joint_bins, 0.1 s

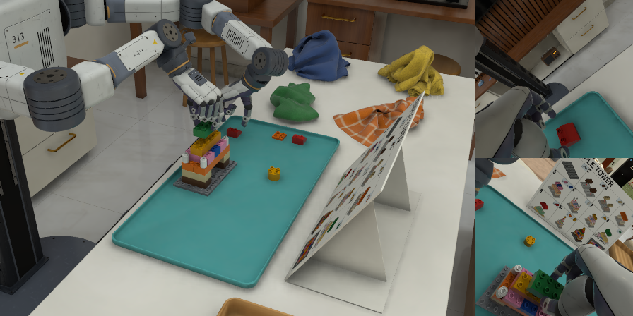R joints 92 10 -88 97 55 -91 88, 551 64 148, 0 0 -100, 100 -4 0, 15, tips 15 26 124, 15 66 125, 7 45 63, -10 43 56, -22 42 51. L joints 88 35 -100 67 111 -111 -148, 533 275 52, 0 0 -100, 100 -3 0, 30, tips 15 -15 124, 15 -78 126, 6 -44 74, -10 -40 66, -21 -39 59. Torso joints 599. Camera 1073 -1005 800, -32 78 -53, 92 39 2

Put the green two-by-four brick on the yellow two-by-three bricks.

127 128 127 128 126 129 129 0 128 128 128 128 128 128 128 128 128 128 128 128 128 128 128 128 128 128 128 128 128 128 81 128 128 128 128 128 128 128 128 128 128 128 128 128 128 128 128
